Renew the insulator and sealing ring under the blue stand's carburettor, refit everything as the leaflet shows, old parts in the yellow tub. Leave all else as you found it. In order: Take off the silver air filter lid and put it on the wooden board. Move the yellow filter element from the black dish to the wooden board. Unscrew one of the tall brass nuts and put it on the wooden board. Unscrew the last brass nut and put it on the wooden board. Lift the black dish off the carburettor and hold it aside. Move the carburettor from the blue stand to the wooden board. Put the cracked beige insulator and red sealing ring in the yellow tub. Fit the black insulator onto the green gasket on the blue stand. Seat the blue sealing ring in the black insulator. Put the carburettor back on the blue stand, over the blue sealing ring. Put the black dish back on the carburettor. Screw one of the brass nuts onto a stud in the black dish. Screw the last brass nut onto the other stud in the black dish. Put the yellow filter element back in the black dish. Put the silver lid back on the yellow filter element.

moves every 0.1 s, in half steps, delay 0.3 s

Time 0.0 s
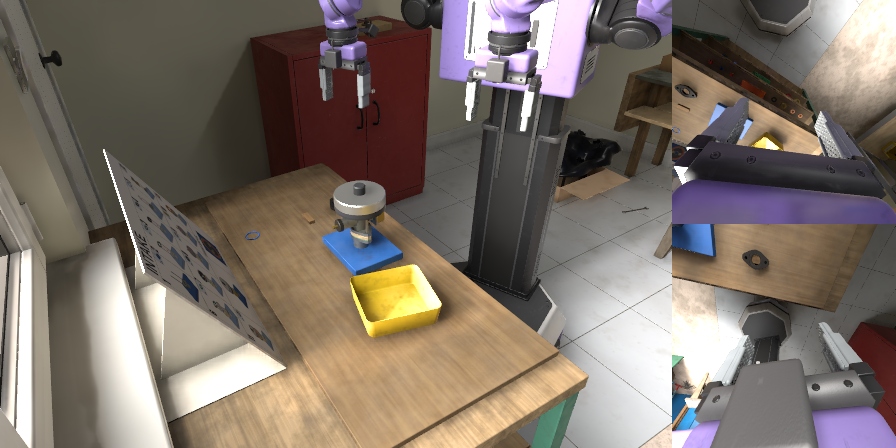C533 R499592519500600500422500563094e540483568 L569587462500600500578500437094e649507450

hold
B500500503
B500500510
B500500521
B500500531
R503500497 L504500499 B500500541
B500500550
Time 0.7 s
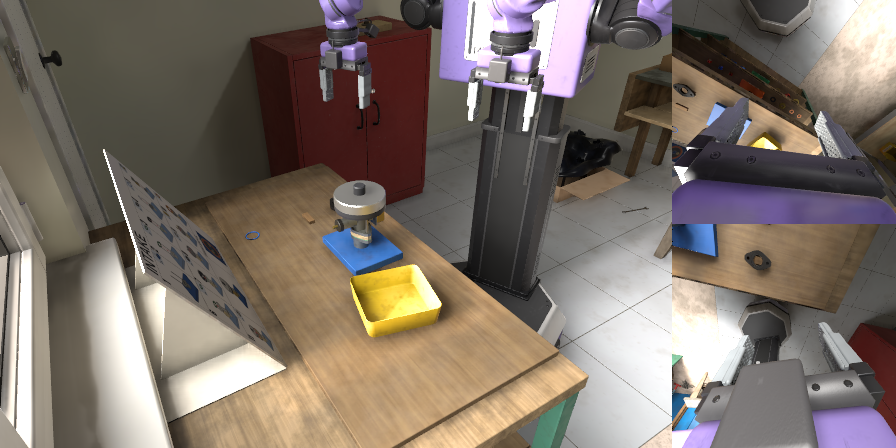C533 R499592517500600500421500561094e540483567 L571587461500600500579500439094e650507450

B500500559
B500500566
R501498499 B500500571
B500500576
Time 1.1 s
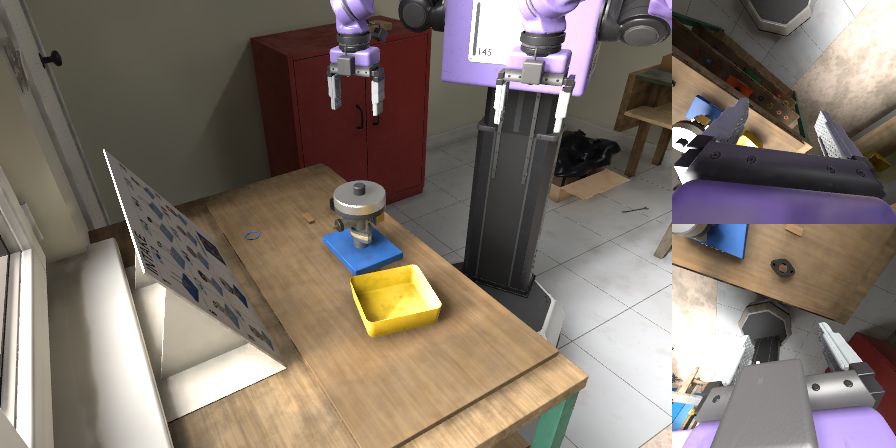C533 R506592502500600500414500551094e539483559 L584587457500600500586500449094e662507455

B500500579
B500500582
B500500583
L501500501 B500500582
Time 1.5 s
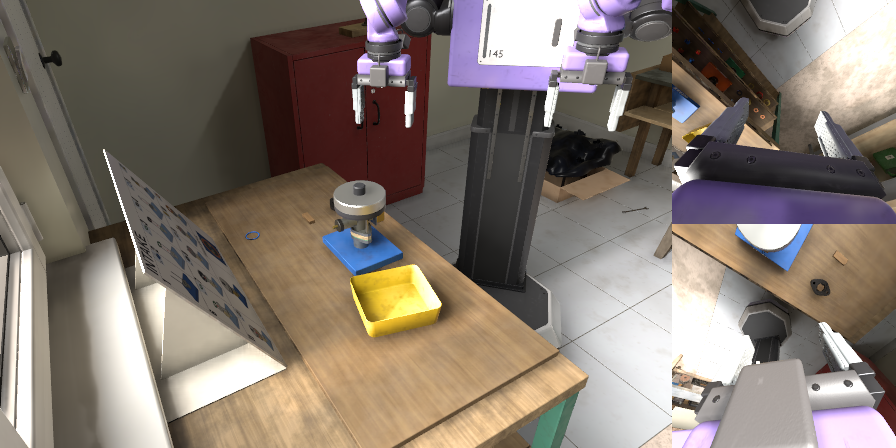C533 R520592481500600500405500531094e541483544 L606587453500600500595500469094e682507467

B500500580
B500500577
B500500572
B500500566
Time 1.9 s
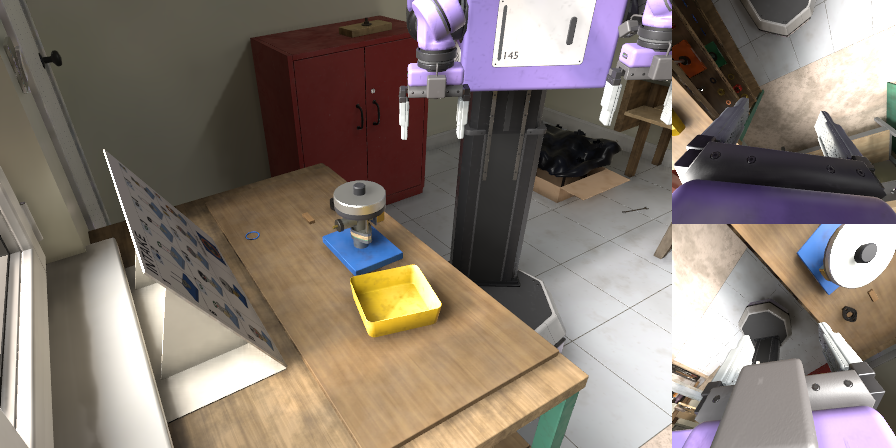C533 R542592461500600500400500508094e546483527 L632587454500600500600500492094e702507487

B500500559
B500500552
L499498499 B500500542
B500500533
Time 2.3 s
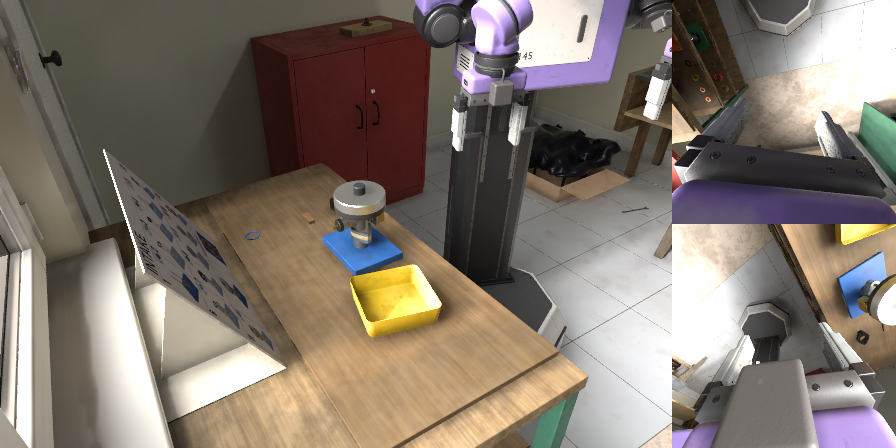C533 R563592449500600500401500487094e555483514 L653587461500600500599500513094e716507508

R497500500 B500500522
L497500500 B500500512
R496500501 L496500499 B501500502
B503500492
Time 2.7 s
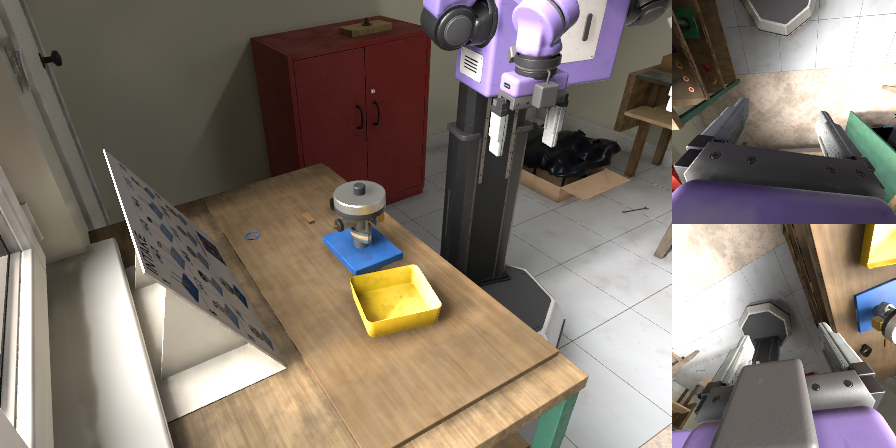C533 R577592444500600500403500475094e561483507 L664586466500600500597500525094e721507522

B506500481
R499502499 B510500471
Re520500506 B513500463
R497502497 B516499454
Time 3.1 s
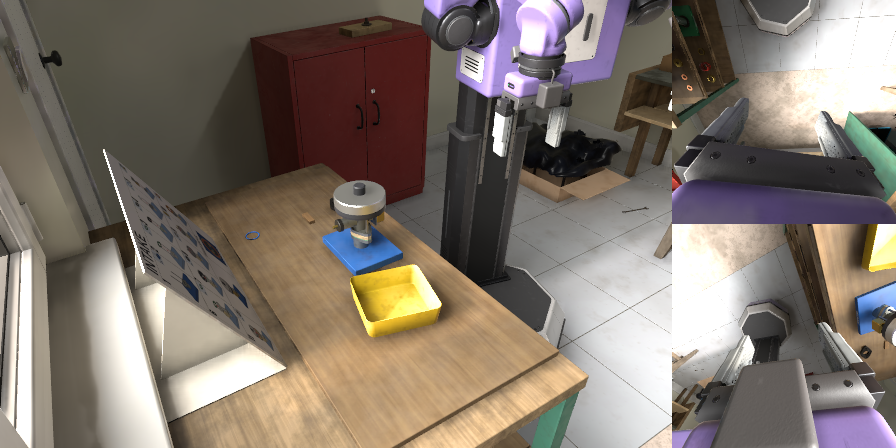C533 R576592443500600500403500476094e562483506 L664586465500600500597500525094e722507522

Re524500504 L499502499 B519499446
R497500500 B522499440
L496500499 B524499434
Re510500501 B526498427
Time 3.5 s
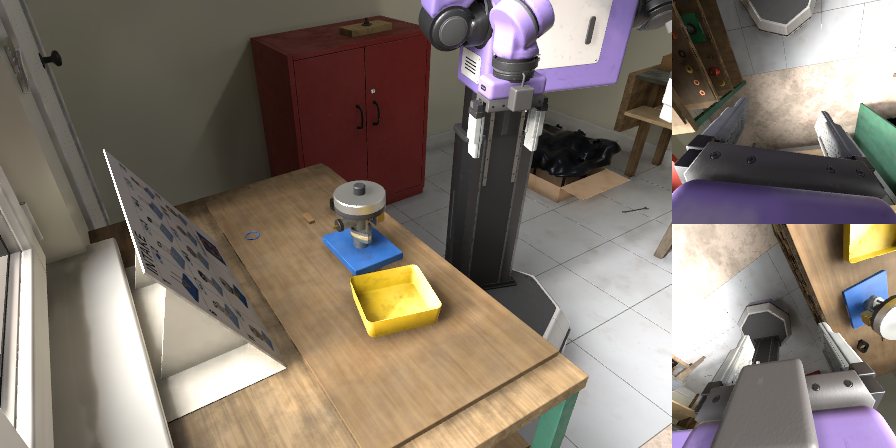C533 R564592443500600500401500487094e560483507 L654586454500600500599500513094e718507506

B528498423
B529498421
R499500501 B530498418
B530498416
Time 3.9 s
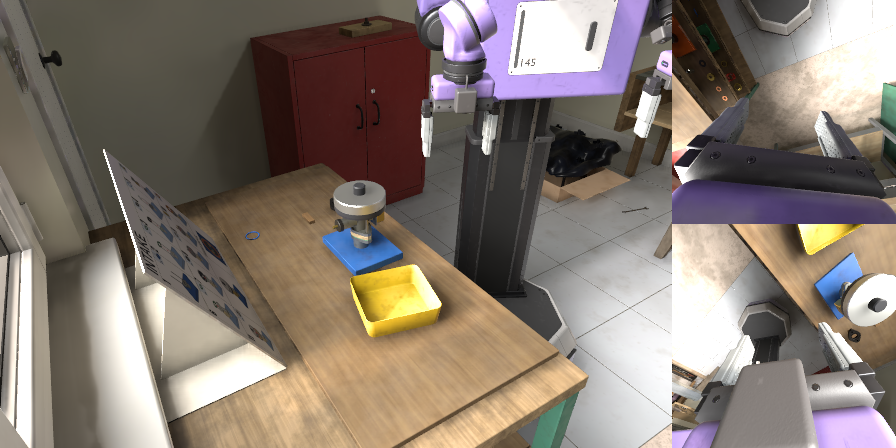C533 R543592444500600500400500507094e554483508 L634587437500600500600500493094e708507477

B530497416
B530497417
B529498421
B528498425
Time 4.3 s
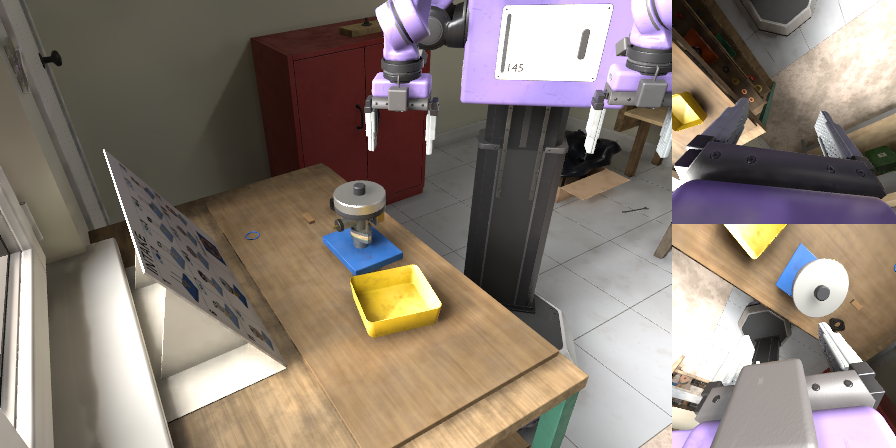C533 R520592452500600500405500531094e546483511 L606587423500600500595500469094e687507444

B526498427
B524498432
B522498440
B520498447
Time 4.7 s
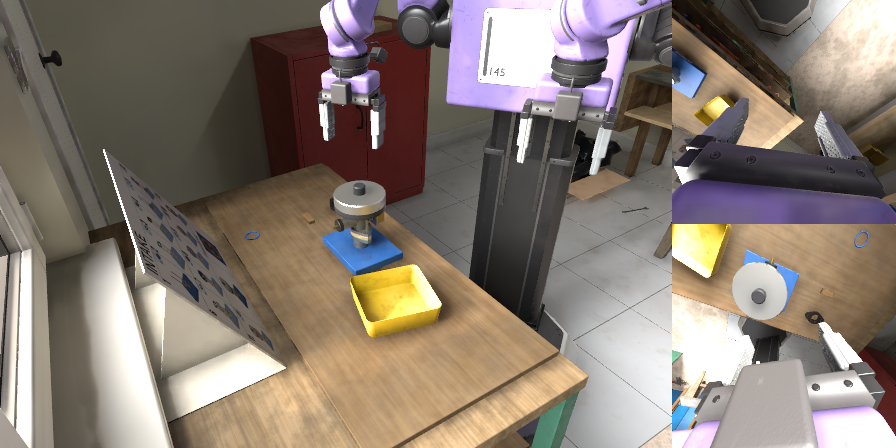C533 R499592464500600500415500552094e538483515 L576587417500600500585500448094e660507417

B517499454
L503500500 B513499463
R503498500e492500506 B510499471
R503498500e489500509 B507499480
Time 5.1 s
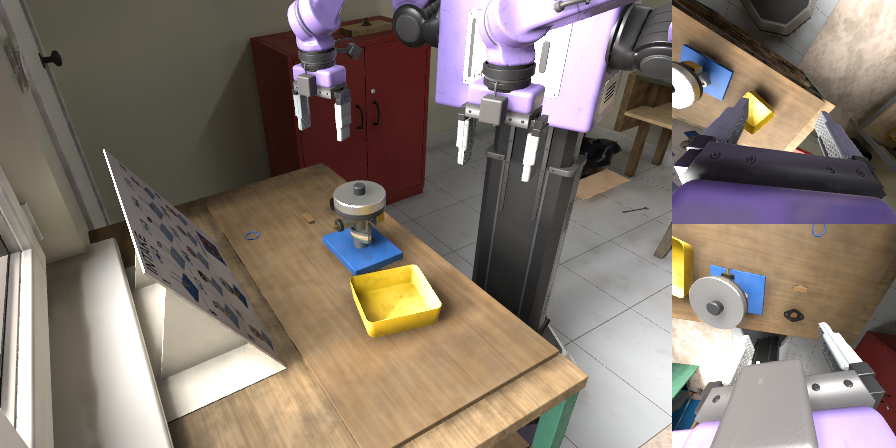C533 R486592477500600500425500566094e533483520 L553587416500600500575500434094e634507402

Re489500511 L503498500 B504499489
R501500499e480500520
hold
L503500500
